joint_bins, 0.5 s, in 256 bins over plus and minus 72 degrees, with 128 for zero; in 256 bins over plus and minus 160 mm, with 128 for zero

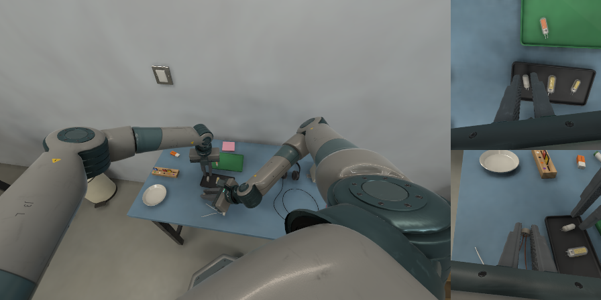R joints 59 49 -117 137 -14 -62 85, 445 -117 36, 62 44 -65, 58 -82 0, 16. L joints 85 -10 -113 75 -90 68 -121, 540 -177 47, 0 0 -100, -46 -89 0, 18. Torso joints 771. Camera 124 -41 695, 58 -33 -74, -50 -87 0

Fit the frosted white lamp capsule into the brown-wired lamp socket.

128 128 128 128 128 128 128 16 127 128 128 128 128 128 127 36 128
